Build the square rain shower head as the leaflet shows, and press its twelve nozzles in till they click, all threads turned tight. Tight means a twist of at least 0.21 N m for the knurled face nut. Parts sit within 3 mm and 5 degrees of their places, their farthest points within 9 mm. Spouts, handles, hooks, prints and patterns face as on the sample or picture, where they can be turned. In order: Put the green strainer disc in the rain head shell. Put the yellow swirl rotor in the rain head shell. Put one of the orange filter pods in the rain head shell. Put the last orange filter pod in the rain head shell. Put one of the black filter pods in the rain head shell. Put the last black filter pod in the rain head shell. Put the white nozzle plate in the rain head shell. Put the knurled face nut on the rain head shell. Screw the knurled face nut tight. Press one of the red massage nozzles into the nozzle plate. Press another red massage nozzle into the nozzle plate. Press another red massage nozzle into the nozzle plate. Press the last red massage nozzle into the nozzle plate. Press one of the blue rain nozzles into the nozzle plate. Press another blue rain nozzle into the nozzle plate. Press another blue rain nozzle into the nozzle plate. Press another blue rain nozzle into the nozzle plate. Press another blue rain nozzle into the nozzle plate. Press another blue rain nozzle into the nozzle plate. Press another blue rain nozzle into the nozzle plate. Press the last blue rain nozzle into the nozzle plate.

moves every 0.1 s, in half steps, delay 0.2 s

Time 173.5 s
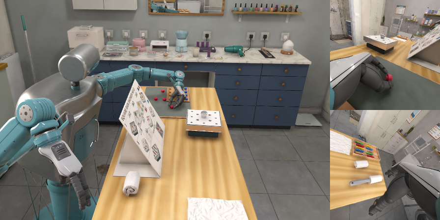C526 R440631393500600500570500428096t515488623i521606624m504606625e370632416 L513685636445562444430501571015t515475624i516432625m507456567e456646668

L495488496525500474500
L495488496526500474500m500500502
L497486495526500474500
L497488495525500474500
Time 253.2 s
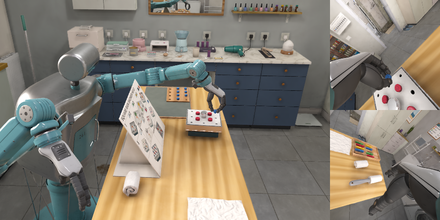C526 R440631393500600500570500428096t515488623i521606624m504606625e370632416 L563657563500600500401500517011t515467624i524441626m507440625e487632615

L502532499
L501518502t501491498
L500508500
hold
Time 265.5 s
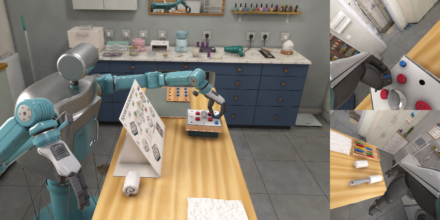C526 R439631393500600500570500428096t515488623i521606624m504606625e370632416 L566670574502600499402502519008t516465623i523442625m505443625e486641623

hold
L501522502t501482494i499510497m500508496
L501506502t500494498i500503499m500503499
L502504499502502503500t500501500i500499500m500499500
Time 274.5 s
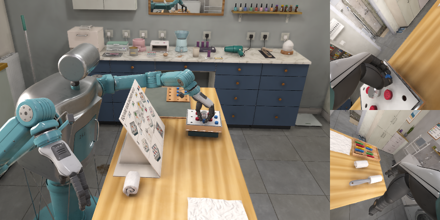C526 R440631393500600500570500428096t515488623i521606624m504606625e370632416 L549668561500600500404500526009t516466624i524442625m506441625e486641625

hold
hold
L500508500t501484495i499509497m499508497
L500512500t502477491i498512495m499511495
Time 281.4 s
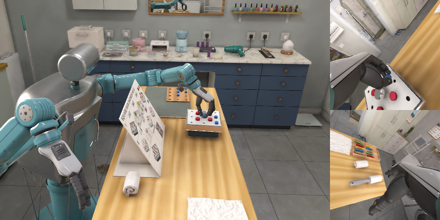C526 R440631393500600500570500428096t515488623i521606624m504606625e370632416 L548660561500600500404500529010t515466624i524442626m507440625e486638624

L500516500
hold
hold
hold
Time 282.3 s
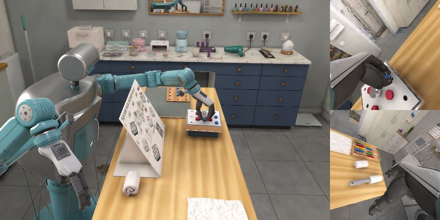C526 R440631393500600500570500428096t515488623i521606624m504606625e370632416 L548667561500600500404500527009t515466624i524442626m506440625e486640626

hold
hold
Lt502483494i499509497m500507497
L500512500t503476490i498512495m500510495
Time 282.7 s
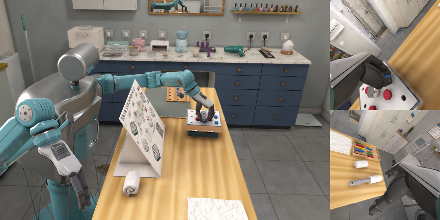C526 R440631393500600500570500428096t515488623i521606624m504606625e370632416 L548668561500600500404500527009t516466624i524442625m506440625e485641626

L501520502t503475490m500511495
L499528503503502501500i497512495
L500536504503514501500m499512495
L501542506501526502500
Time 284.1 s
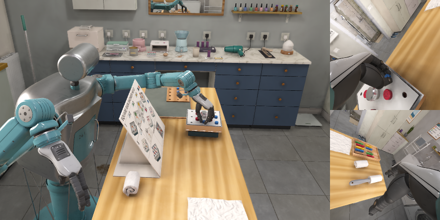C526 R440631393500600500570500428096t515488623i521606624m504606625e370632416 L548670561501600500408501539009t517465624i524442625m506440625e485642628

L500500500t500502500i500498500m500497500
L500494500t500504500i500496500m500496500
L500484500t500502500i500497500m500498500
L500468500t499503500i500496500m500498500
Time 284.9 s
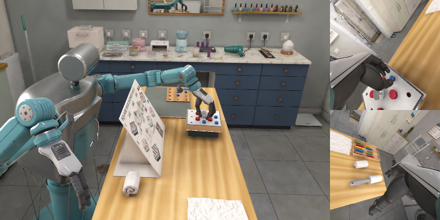C526 R440631393500600500570500428096t515488623i521606624m504606625e370632416 L548662562500600500408500539021t516471624i524435625m506434625e485639627

L480490599500484500500
L478504607500482500500
L476508608500482500500
L478510607501482502500
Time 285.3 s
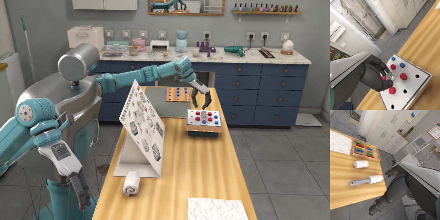C526 R440631393500600500570500428096t515488623i521606624m504606625e370632416 L544657579500600500405500530022t516472624i524434625m507435625e481637638

L478510607501482502500
L478512607500484500500
L478512607500484500500e442500563
L478510607501482502500e439496558
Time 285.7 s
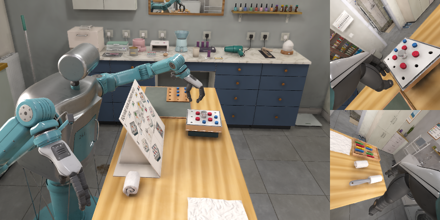C526 R440631393500600500570500428096t515488623i521606624m504606625e370632416 L540659602500600500402500517022t516472624i524434625m507435625e471639654

L478510607501482502500
L478512607500482500500
L478512607500484500500
L477510605500484500500
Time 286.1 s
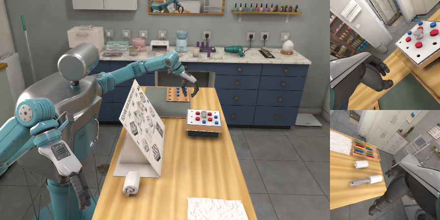C526 R440631393500600500570500428096t515488623i521606624m504606625e370632416 L535661625500600500400500505022t516472624i524434625m507435625e458640667

L477510605501482502500
L478510607501482502500
L478514607500482500500
L478518607500484500500
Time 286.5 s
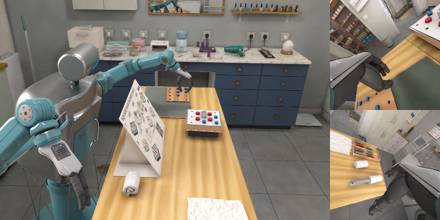C526 R440631393500600500570500428096t515488623i521606624m504606625e370632416 L530664648500600500400500492022t516472624i524434625m507435625e445640675

L479526601500484500500
L483534588502486499500
L485542571502488499500
L490542547500492500500e476506507
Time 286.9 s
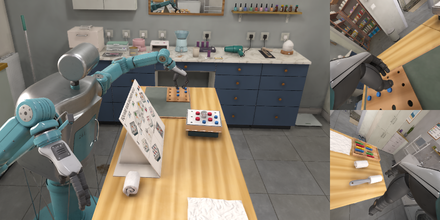C526 R440631393500600500570500428096t515488623i521606624m504606625e370632416 L525668670500600500402500480022t516472624i524434625m507435625e434638679

L494540526500496500500
L498530513
L498518504
L500508500500498500500
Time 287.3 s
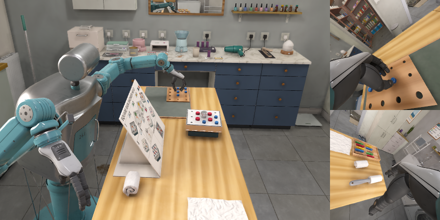C526 R440631393500600500570500428096t515488623i521606624m504606625e370632416 L523677679500600500403500475022t516472624i524434625m507435625e428639681

hold
hold
hold
L499506498
L501514497
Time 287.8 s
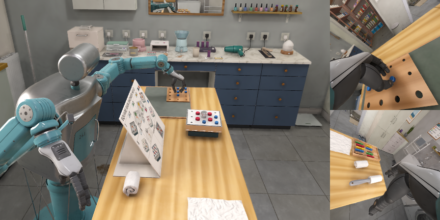C526 R440631393500600500570500428096t515488623i521606624m504606625e370632416 L523678679500600500403500474022t516472624i524434625m507435625e428639681

L500522500
L500524500t499498500i500503500m500502500
L500520500t499496500i500505500m500504500
L500512500i500505500
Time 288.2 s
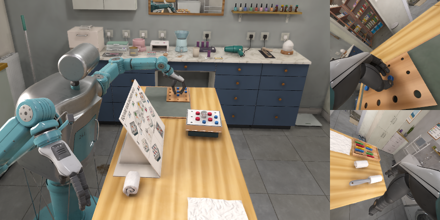C526 R440631393500600500570500428096t515488623i521606624m504606625e370632416 L523682679500600500403500475022t516472624i524434625m507435625e427639681

L500506500t500496500i500505500m500504500
L500502500500502500500t500497500i500505500m500504500
Lt500499501i500506500m500504501
Lt500499500i500501500m499500500
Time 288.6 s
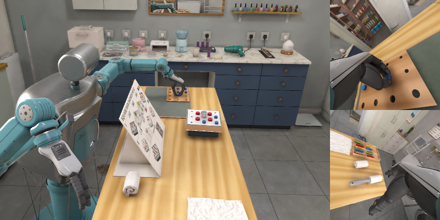C526 R440631393500600500570500428096t515488623i521606624m504606625e370632416 L523684679500600500403500475013t515468624i524440626m507439625e427639681

Lt501495498i500502499m500501499
Lt501490497i499503498m500502498
L500496500t501493498
L500488500t501493499i499504499m500504499
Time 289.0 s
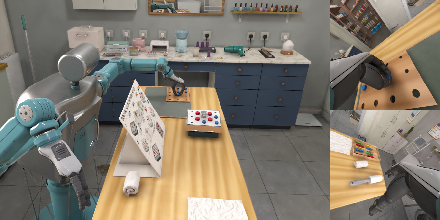C526 R440631393500600500570500428096t515488623i521606624m504606625e370632416 L523684679500600500403500475012t515467624i524442626m506440625e427639681

L500472500t501493498
L501458497
L506444487
L515436471500502500500
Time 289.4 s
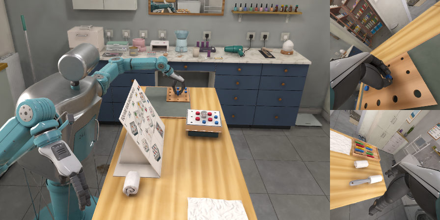C526 R440631393500600500570500428096t515488623i521606624m504606625e370632416 L523680679500600500403500475011t515467624i524442626m507440625e427639681

L528440447500504500500
L536450426501506502500
L543462414501508502500
L546474407500508500500
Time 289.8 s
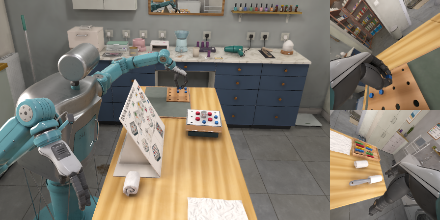C526 R440631393500600500570500428096t515488623i521606624m504606625e370632416 L527668671500600500403500477010t515467624i524442626m507440625e433639679

L547482404500508500500
L545484405500508500500
L546488407500508500500e566498458
L546488407499508498500e564492454
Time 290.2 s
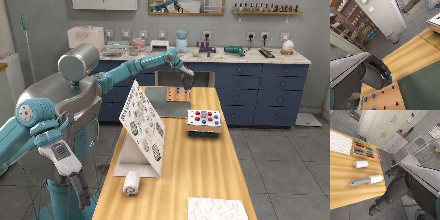C526 R440631393500600500570500428096t515488623i521606624m504606625e370632416 L537662651499600500401499483010t515467624i524442626m507440625e448640673

L545488405499508498500
L547488404500508500500
L548486406500508500500
L546486407502508499500
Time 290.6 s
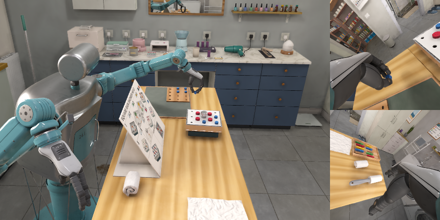C526 R440631393500600500570500428096t515488623i521606624m504606625e370632416 L547659631500600500401500489010t515467624i524442626m507440625e462639664

L545488405501508497500
L547490404499508498500
L545494405500508500500
L544498408500508500500
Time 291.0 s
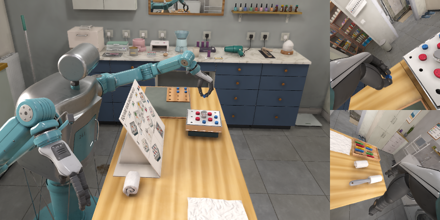C526 R440631393500600500570500428096t515488623i521606624m504606625e370632416 L557657611500600500400500495010t515467624i524442626m507440625e475638649

L540508417499506498500m499504498e529488426
L532522436501506497500t501492498i499505498e519494445
L519534464t501491498m500505498
L506540487t501490497
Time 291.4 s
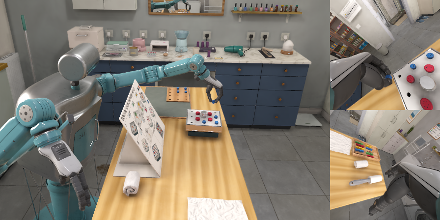C526 R440631393500600500570500428096t515488623i521606624m504606625e370632416 L566657592499600500400499500010t515467624i524442626m506440625e484635631

L502530499t501491498i499504499m500503499
L499518503498500501500t500493498i499503499
hold
L500502500
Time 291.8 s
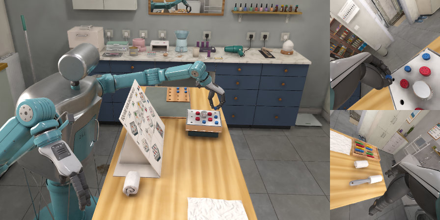C526 R440631393500600500570500428096t515488623i521606624m504606625e370632416 L567664589500600501400500501010t515467624i524442626m506441625e485637628

Lt501493498
hold
hold
L500510500t501491497i499505498m500504498
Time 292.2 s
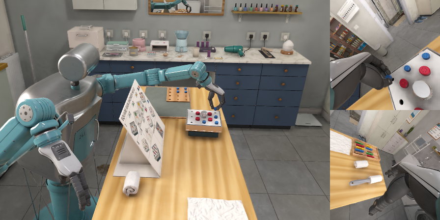C526 R440631393500600500570500428096t515488623i521606624m504606625e370632416 L567665589500600500400500501010t515467624i524442625m506441625e485638628

L500518500
L500522500t501490497
L500516500
L500510500
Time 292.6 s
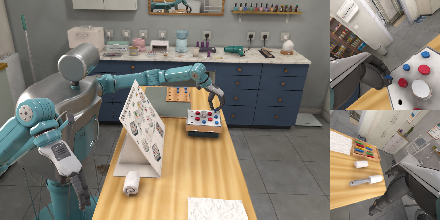C526 R440631393500600500570500428096t515488623i521606624m504606625e370632416 L567667589500600500400500501010t515467624i523442625m506441625e485639629

Lt501489497m500505498
Lt501487496i499506498
Lt501486496m500506498
hold
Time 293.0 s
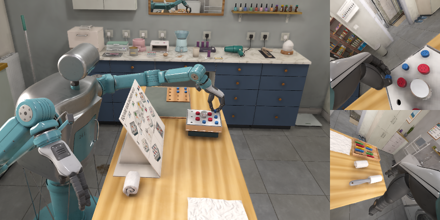C526 R440631393500600500570500428096t515488623i521606624m504606625e370632416 L567668589500600500400500501010t515467624i523442625m506441624e485640629

L500508500t502480493i498509497m499509496
L500510500t502476491i498511496m499511495
L500516500i498512496
L499526503m499512495
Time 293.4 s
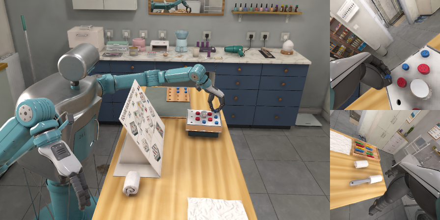C526 R440631393500600500570500428096t515488623i521606624m504606625e370632416 L567668589500600500400500501009t515466624i524442625m506441625e485640629

L500534504501508502500
L501542506501522502500
L501542506501524502500
L501538506502514503500
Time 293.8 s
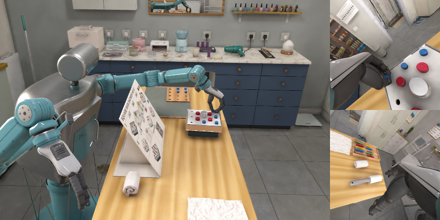C526 R439631393500600500570500428096t515488623i521606624m504606625e370632416 L567669589501600499400501505007t514465624i524444625m505441624e484641630

hold
hold
hold
L501522502t502483494i498508497m500509497
L500506500t500494498i499503499m500503499
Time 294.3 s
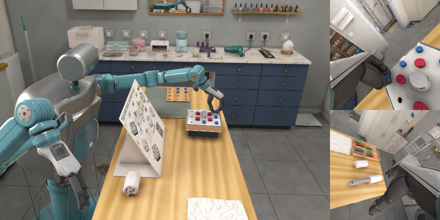C526 R439631393500600500570500428096t515488623i521606624m504606625e370632416 L567670589502600499401502514007t516464623i524444625m505441625e484642632

L500504500t500501500i500499500m500499500
L500502500501502502500t500501500i500499500m500499500
Lt500501500i500498500m500498500
L500500500t500502500i500498500m500498500
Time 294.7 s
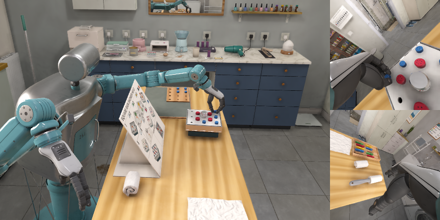C526 R440631393500600500570500428096t515488623i521606624m504606625e370632416 L567670589500600500401500514010t515466624i525443625m505439625e484642631

L500494500t500504500i500496500m500496500
L500484500t500502500i500497500m500498500
L500466500t500503500i499493500m501497500
L500454504500498500500i499495500m501499500
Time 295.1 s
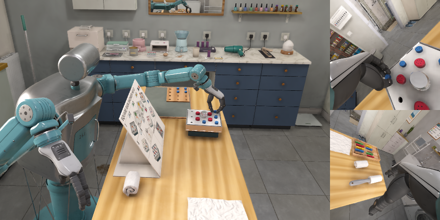C526 R440631393500600500570500428096t515488623i521606624m504606625e370632416 L567669589500600500401500515016t515469624i525440625m505436625e484641631

L493452525500496500500t500502500
L487456549500494500500
L477474577500492500500t500501501e479492556
L472492596500490500500e470500572
